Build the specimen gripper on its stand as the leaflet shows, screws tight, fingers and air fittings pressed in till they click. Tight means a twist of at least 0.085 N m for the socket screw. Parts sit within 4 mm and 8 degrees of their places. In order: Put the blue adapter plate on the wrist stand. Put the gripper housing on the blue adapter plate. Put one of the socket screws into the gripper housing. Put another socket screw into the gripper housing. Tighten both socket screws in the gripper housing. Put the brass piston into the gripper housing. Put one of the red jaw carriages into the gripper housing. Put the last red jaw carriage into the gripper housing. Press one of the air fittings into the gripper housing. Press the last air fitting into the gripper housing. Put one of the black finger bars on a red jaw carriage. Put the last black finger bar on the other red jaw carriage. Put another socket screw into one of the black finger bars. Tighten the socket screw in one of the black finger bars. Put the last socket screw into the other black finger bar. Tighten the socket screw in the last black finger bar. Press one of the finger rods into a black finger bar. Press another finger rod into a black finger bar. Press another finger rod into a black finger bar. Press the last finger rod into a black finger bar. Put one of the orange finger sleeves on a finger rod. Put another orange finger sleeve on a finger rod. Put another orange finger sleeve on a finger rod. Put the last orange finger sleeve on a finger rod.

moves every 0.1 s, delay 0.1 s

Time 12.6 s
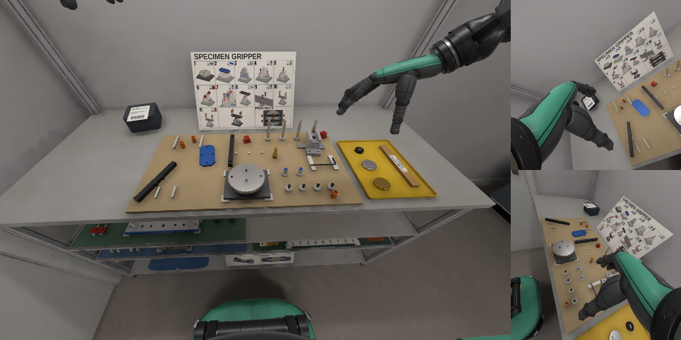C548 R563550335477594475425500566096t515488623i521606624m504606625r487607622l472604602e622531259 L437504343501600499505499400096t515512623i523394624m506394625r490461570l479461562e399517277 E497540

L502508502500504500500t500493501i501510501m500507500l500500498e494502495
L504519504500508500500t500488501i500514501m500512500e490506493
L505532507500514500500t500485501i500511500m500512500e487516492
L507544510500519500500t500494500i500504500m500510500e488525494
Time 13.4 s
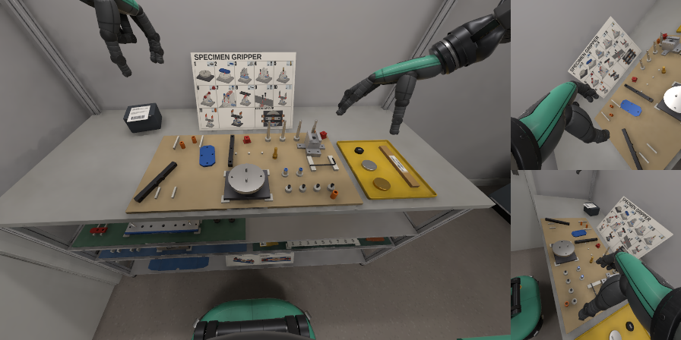C548 R563550335477594475425500566096t515488623i521606624m504606625r487607622l472604602e622531259 L442531350500600499466499406068t515494624i524412626m506410625r490460566l479461560e392529273 E497540

L510551512500522500500
L509551511500522500500
L509551511500522499500
L509551511500522500500
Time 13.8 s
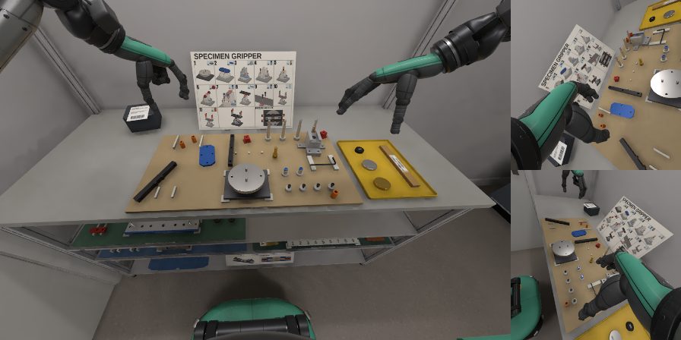C548 R563550335477594475425500566096t515488623i521606624m504606625r487607622l472604602e622531259 L446553355500600499437499423069t515495624i524411626m506411625r490460566l479461560e392541273 E497540

L510551512500522500500
L509550512500522500500
L509550512501522500500
L509551511501522500500
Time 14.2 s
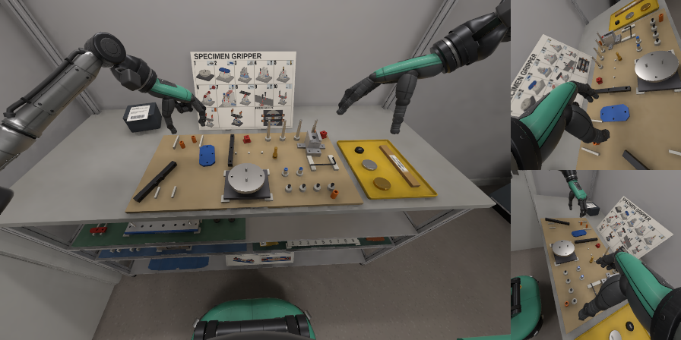C548 R563550335477594475425500566096t515488623i521606624m504606625r487607622l472604602e622531259 L450575360499600499415499448069t515495624i524411626m506411625r490460566l479461560e398550276 E497540

L509550511501521500500
L509547511500520500500
L507538508500515501500
L504527504501509501500
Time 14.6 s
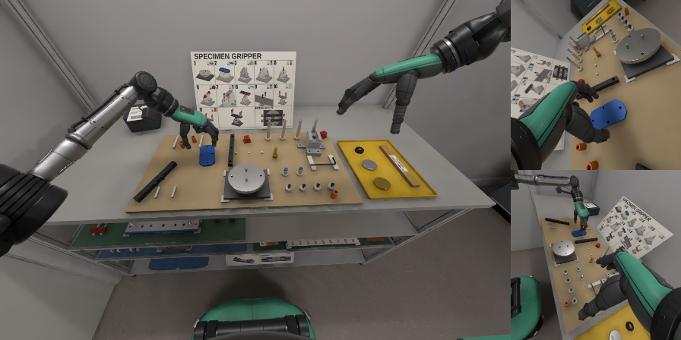C548 R563550335477594475425500566096t515488623i521606624m504606625r487607622l472604602e622531259 L454597364500600499403499476069t515495624i524411626m506411625r490460566l479461560e409556282 E497540

L501514501501504500500
L500504500
hold
hold
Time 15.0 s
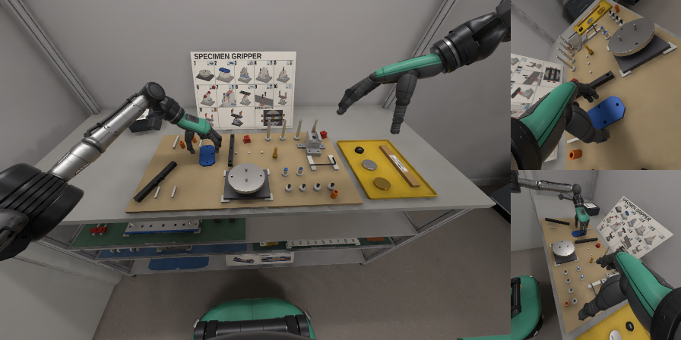C548 R563550335477594475425500566096t515488623i521606624m504606625r487607622l472604602e622531259 L454602365500600500402500481069t515495624i524411626m506411625r490460566l479461560e413557284 E497540

L500500500
hold
L500502501
L501507502501500499500
L502511503
L501512502e502501500
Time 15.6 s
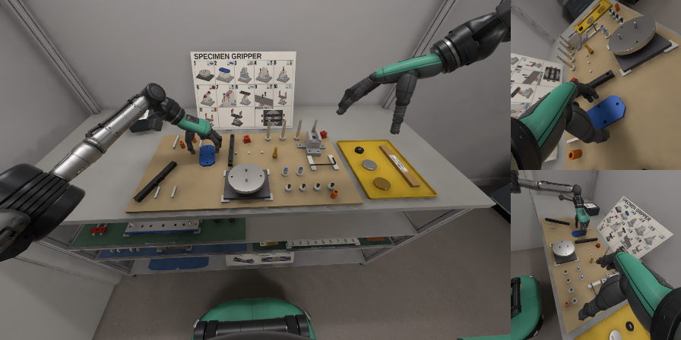C548 R563550335477594475425500566096t515488623i521606624m504606625r487607622l472604602e622531259 L454604366500600500402500481069t515495624i524411626m506411625r490460566l479461560e413558284 E497540

L501510501e501500500
Le500500499
hold
hold
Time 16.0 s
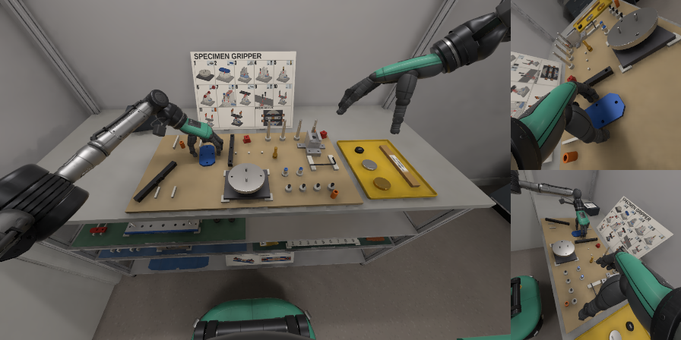C548 R563550335477594475425500566096t515488623i521606624m504606625r487607622l472604602e622531259 L455607367501600501402501481069t515495624i524411626m506411625r490460566l479461560e414558284 E497540

Lt500495500i500504500m500505500
hold
Lt500495500i500504500
R500500500 Lt500495500i500505500m500505500
Lt500495500m500505500
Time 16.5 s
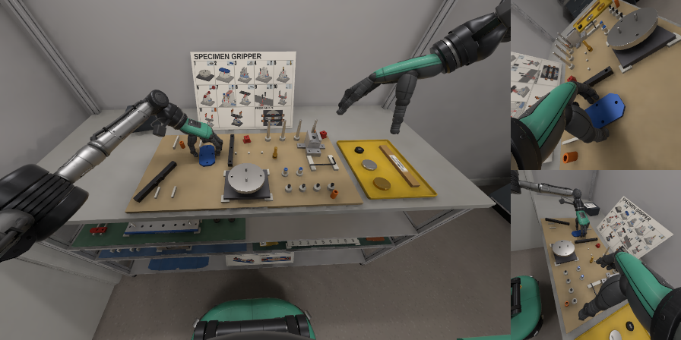C548 R563550335477594475425500566096t515488623i521606624m504606625r487607622l472604602e622531259 L455607367501600501402501481063t515492624i524414625m506415625r490460566l479461560e414558284 E497540

Lt500495500i500505500m500505500
Lt500495500i500505500m500505500
Lt500495500i500505500m500499500
Lt500495500i500505500m500499500
Lt500500501i500505500
Lt500501500
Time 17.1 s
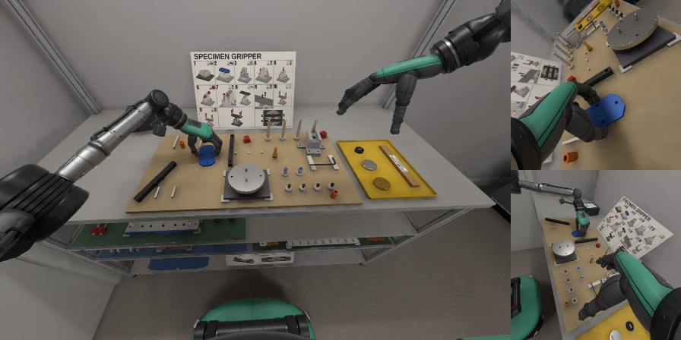C548 R563550335477594475425500566096t515488623i521606624m504606625r487607622l472604602e622531259 L455607367501600501402501481055t515488624i524418626m506419625r490460566l479461560e414558284 E497540

Lt500499500i499500500
Lt500494500i499502500m500503500
Lt501487499i499504499m500505499r500500497l501500498
L499502500t501484498i499507499m500507499
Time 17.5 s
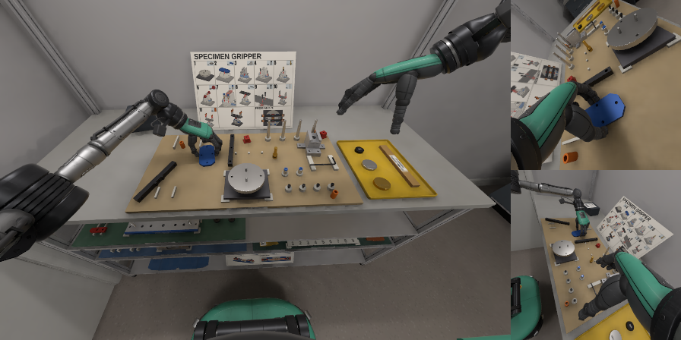C548 R563550335477594475425500566096t515488623i521606624m504606625r487607622l472604602e622531259 L455607367500600501402501481054t515488625i524420626m506420625r490460566l479461559e414558284 E497540

Lr500500497l501500497
Lt501484498i500508500m500507499r500500497
Li500508499r500500497l501500497
Lm500507499r500500497
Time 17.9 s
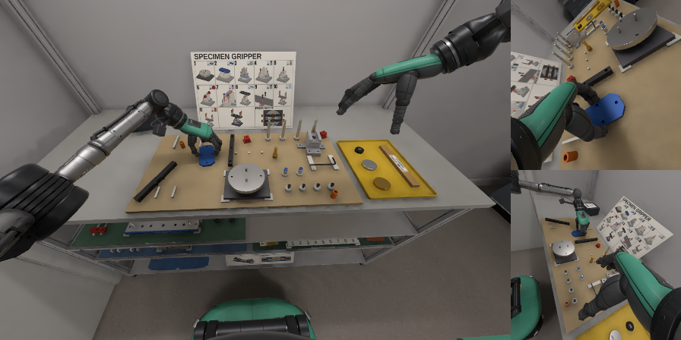C548 R563550335477594475425500566096t515488623i521606624m504606625r487607622l472604602e622531259 L455607367500600501402500481051t515487624i524420625m506420625r490460562l479461556e414558284 E497540

L500500500r500500497l500500498
L500498500l500500498
L500496500
L500492500r499499498l500499498
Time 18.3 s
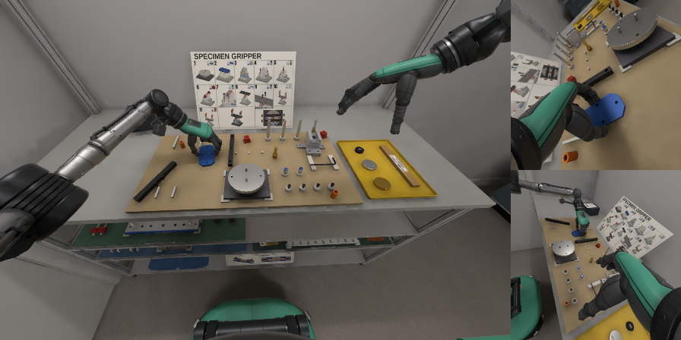C548 R563550335477594475425500566096t515488623i521606624m504606625r487607622l472604602e622531259 L455607366500600500402500481051t515487624i524421625m506420625r491460559l479461553e414558284 E497540

L500488499
L499488500t501487498i499508499m500508498l500499499
L500491500r500498499l500499499
L500496500
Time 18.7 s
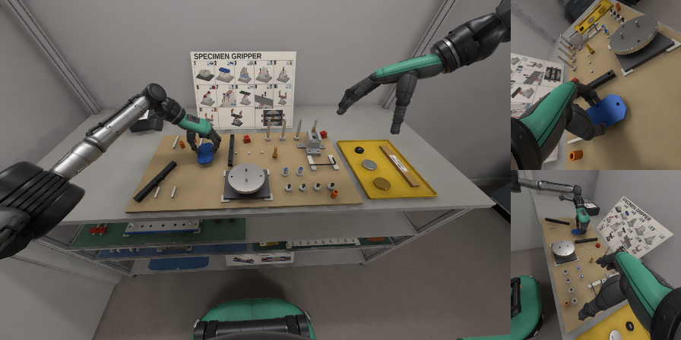C548 R563550335477594475425500566096t515488623i521606624m504606625r487607622l472604602e622531259 L455603366500600501402500481043t515481624i524424625m507423625r490459557l479460552e414557284 E497540

Lm499507499l500499499
Lt500493499i500506500m499506500r500499499
Lt499507502i501497501m500498502r500502507l501502506
Lt499504502i501501501m500502501r500502510l501502509
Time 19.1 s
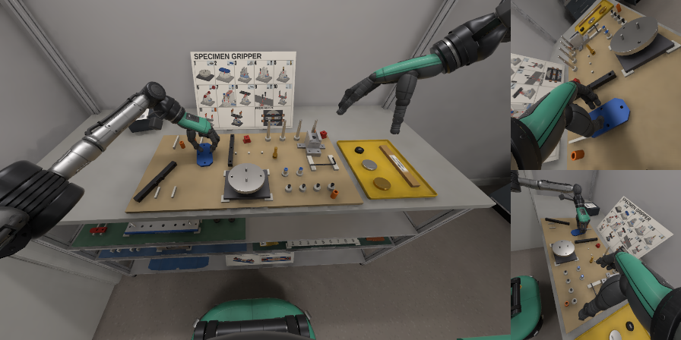C548 R563550335477594475425500566096t515488623i521606624m504606625r487607622l472604602e622531259 L455602366500600501402500481021t516468622i523432624m506432624r490458556l478459551e413556284 E497540

Lt499502502i500502501m500503501
Lt500497501
Lt500496500i500504500m500504500
Lt500495500i500505500m500504500
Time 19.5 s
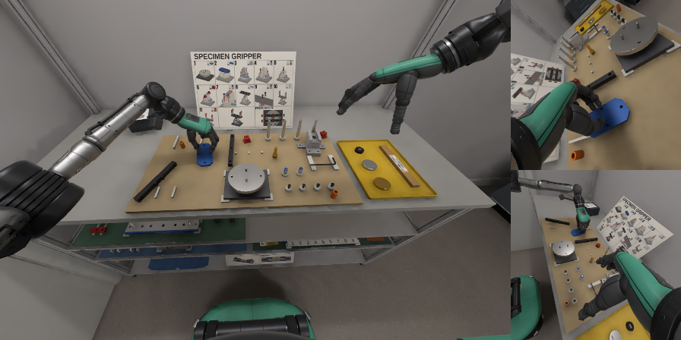C548 R563550335477594475425500566096t515488623i521606624m504606625r487607622l472604602e622531259 L455602366500600501402500481022t515471625i524434625m506434625r490460566l479461559e413556284 E497540

Lt500495500i500505500m500504500
Lt500496500i500505500m500504500
Lt500495500i500505500m500504500
Lt500495500i500505500m500504500
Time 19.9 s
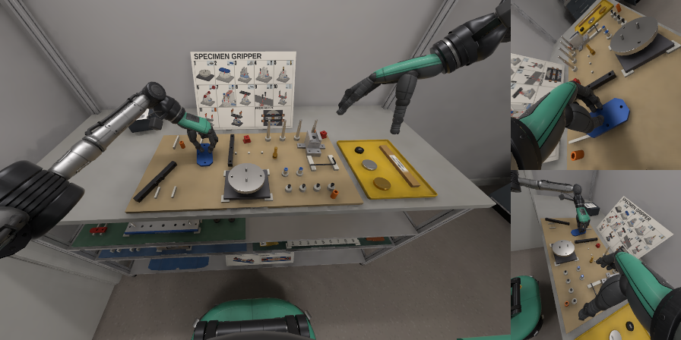C548 R563550335477594475425500566096t515488623i521606624m504606625r487607622l472604602e622531259 L455602366500600501402500481011t515465625i524440625m506439625r490460566l479461560e413556284 E497540

Lt500495500i500505500m500505500
Lt500501500i500499500m500499500
L500493500t500510500i500491500m500492500
L500483499t500516500i500486500m500486500
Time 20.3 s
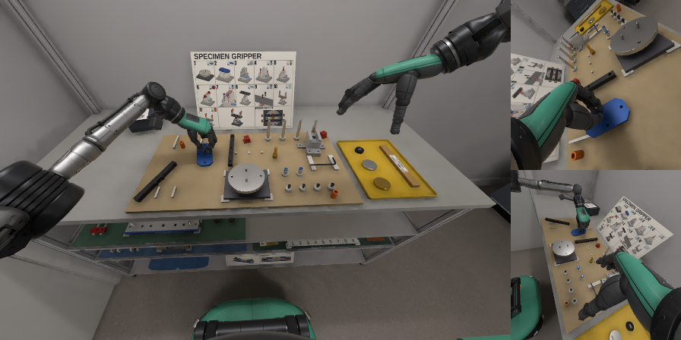C548 R563550335477594475425500566096t515488623i521606624m504606625r487607622l472604602e622531259 L455602366500600500402500481005t515462625i524443625m506442625r490460566l479461560e413556284 E497540

L500472499t500519500i500483500m500484500
L499465500t500519500i500483500m500483500
L500467500t500518500i500482500m500483500
L500476500t500514500i500487500m500487500
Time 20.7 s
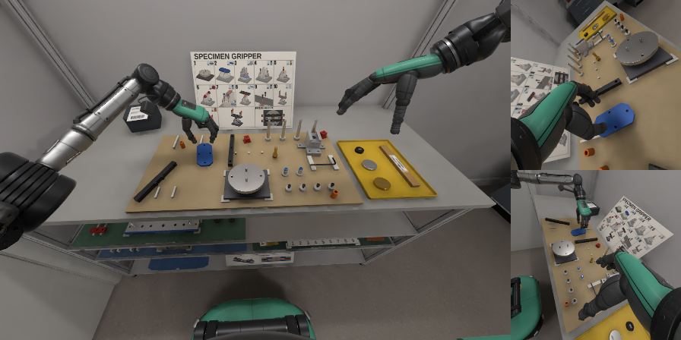C548 R563550335477594475425500566096t515488623i521606624m504606625r487607622l472604602e622531259 L455590367500600501402501481048t515484625i524422626m506422625r490460566l479461560e412553285 E497540

L500487500
L500495500
hold
hold
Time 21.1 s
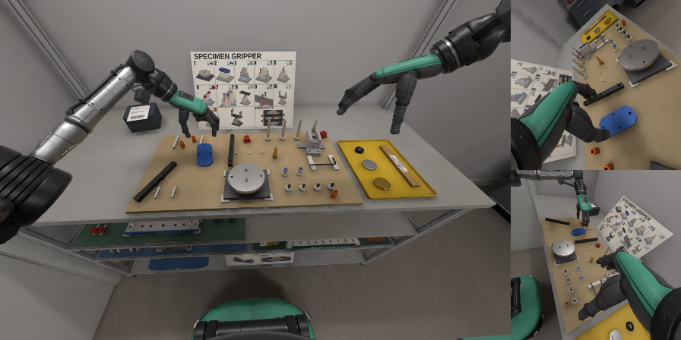C548 R563550335477594475425500566096t515488623i521606624m504606625r487607622l472604602e622531259 L455585366500600501402501481069t515495625i524412626m506412625r490460566l479461560e412550286 E497540

L499508499502499502500
L498517498503499503500
L497526497504499505500
L497531497505499505500e491511491
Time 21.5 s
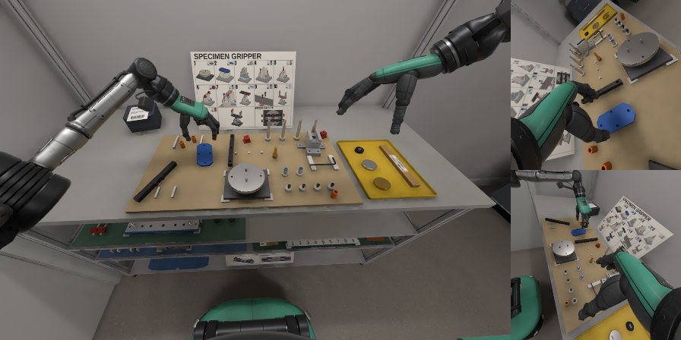C548 R563550335477594475425500566096t515488623i521606624m504606625r487607622l472604602e622531259 L454590366497600504402498480069t515496625i524412626m506412625r490460566l479461560e411552284 E497540

L497527498503499504500
L499518498502500502500
L500510499
hold
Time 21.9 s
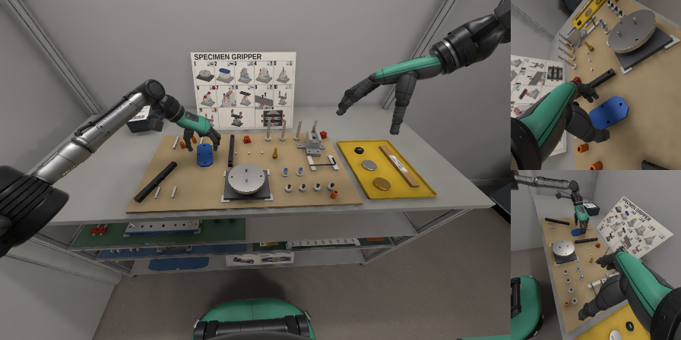C548 R563551335477594475425500566096t515488623i521606624m504606625r487607622l472604602e622531259 L453600365492599508402494479069t515496625i524412626m506412625r490460566l479461560e409556281 E497540

hold
hold
L500506500499500500500
L501512500
L501514500
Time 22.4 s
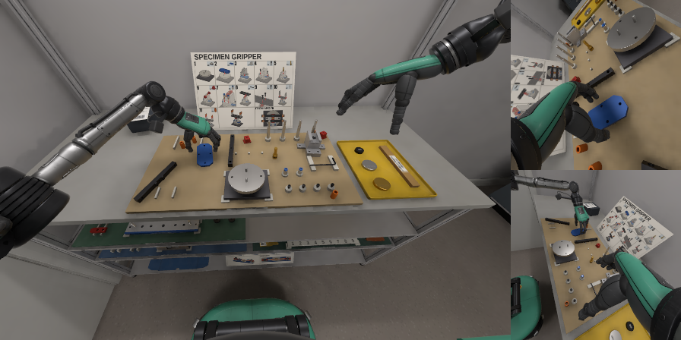C548 R563551335477594475425500566096t515488623i521606624m504606625r487607622l472604602e622531259 L453601366492599507402494479069t515496625i524412626m506412625r490460566l479461560e409557281 E497540

L500511500
L499506500
hold
L500500499
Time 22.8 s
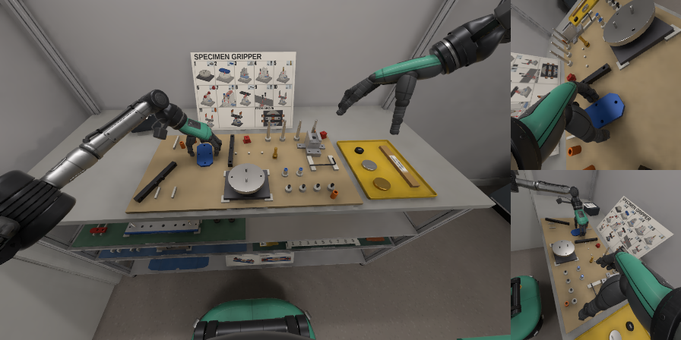C548 R563551335477594475425500566096t515488623i521606624m504606625r487607622l472604602e622531259 L453606366492599507402493479069t515496625i524412626m506412625r490460566l479461560e410559281 E497540

Lt500499500i500502500m500503500
Lt500497500i500504500m500505500
Li500504500
Lt500497500i500504500m500505500
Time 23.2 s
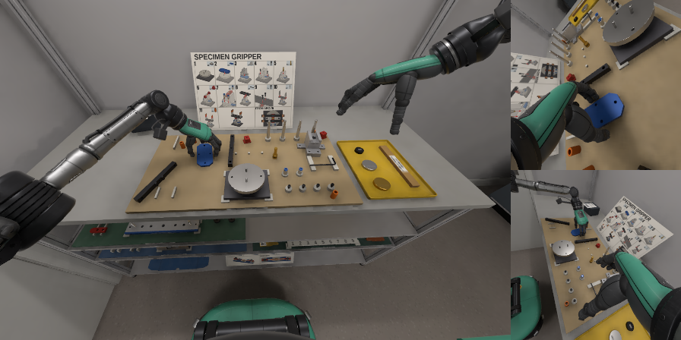C548 R563551335477594475425500566096t515488623i521606624m504606625r487607622l472604602e622531259 L453606366492599507402493479066t515495625i524414626m506414625r490460566l479461560e410559281 E497540

Lt500497500i500504500m500505500
Lt500497500i500504500m500505500
Lt500497500i500505500m501500500
Lt500497500i500505500m500498500
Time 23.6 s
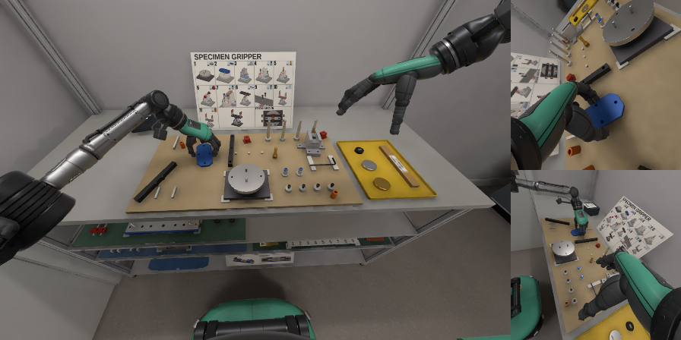C548 R563551335477594475425500566096t515488623i521606624m504606625r487607622l472604602e622531259 L453606366492599507402493479057t515491625i524419626m506420625r490460566l479461560e410559281 E497540

Lt500496500i500505500m500498500
Lt500499500i500501500m500501500
Lt500495499i499502499m500504499r500500499l500500499
Lt500490499i499505499m500506499r500500497l500500497
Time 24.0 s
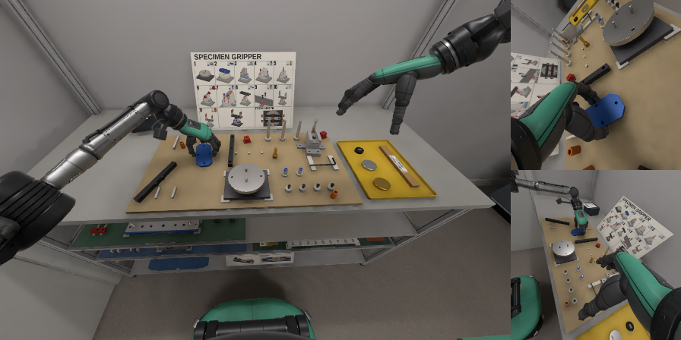C548 R563551335477594475425500566096t515488623i521606624m504606625r487607622l472604602e622531259 L453606366492599507402493479055t515490625i524421626m506419625r490460566l479461560e410559281 E497540

Lt500489499i499506499m500505499
Lt501488499i500508499m500506499r500500497l501500497
Lr500500497l501499498
L500498500l501499498
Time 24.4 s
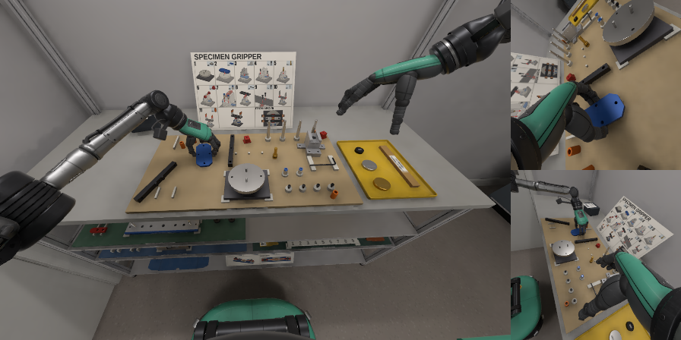C548 R563551335477594475425500566096t515488623i521606624m504606625r487607622l472604602e622531259 L453607366492599507402493479052t515488624i524422625m506422625r490460562l479461556e410559281 E497540

L501496500r500500497l500500498
L501494500
L501493499r500499497l500500498
L500489499
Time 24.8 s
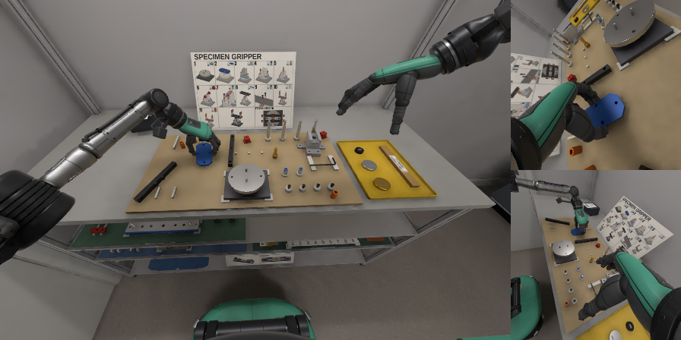C548 R563551335477594475425500566096t515488623i521606624m504606625r487607622l472604602e622531259 L453605366492599507402493479052t515488624i524422625m506422625r490460559l479460554e410559281 E497540

L500486500
L500489500r499499498l500499499
hold
hold
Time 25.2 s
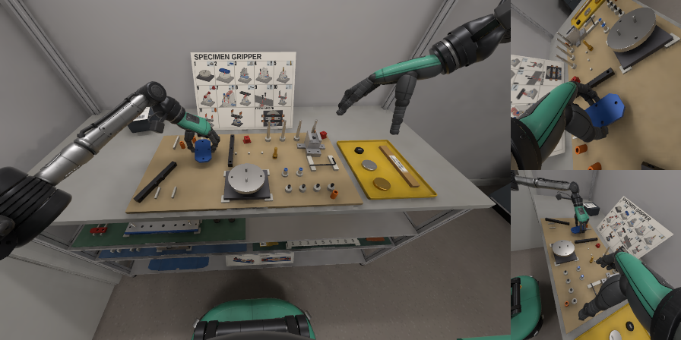C548 R563551335477594475425500566096t515488623i521606624m504606625r487607622l472604602e622531259 L453601366492599507402493479052t515488624i524422625m506422625r490458557l479459552e409557282 E497540

Lr500499499l500499499
L500499499
L502496497500497500500
L505493495500494500500
L509489492500491499500
L513486489499488499500
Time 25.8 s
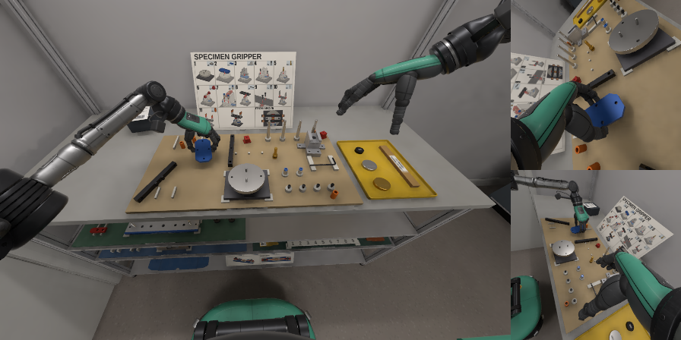C548 R563551335477594475425500566096t515488623i521606624m504606625r487607622l472604602e622531259 L454600364492599507403493475052t515488624i524422625m506422625r490457556l478458551e408557280 E497540

L515484488499485499500
L517484487500483499500e488497492
L517485485500483499500e488496493
L517487485499483498500
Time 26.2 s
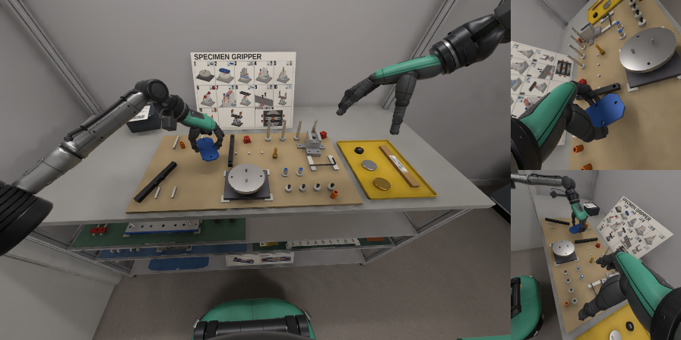C548 R563551335477594475425500566096t515488623i521606624m504606625r487607622l472604602e622531259 L460594360492600504411495455052t515489624i524422625m506422625r490457556l478458551e403557277 E497540

L517490486499483498500
L516492487499483498500
L516494486500484498500
L516496486500484499500
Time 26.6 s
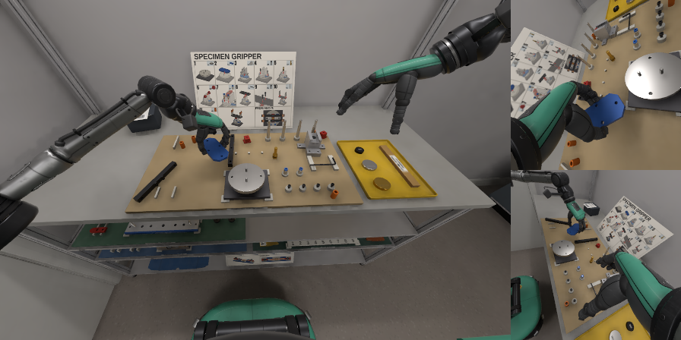C548 R563550335477594475425500566096t515488623i521606624m504606625r487607622l472604602e622531259 L468589354493600501425496434052t515488624i524422625m506422625r490457556l478458551e400557275 E497540

L516498486500483499500
L516498487500483498500
L516499487500483498500
L516499487500483499500
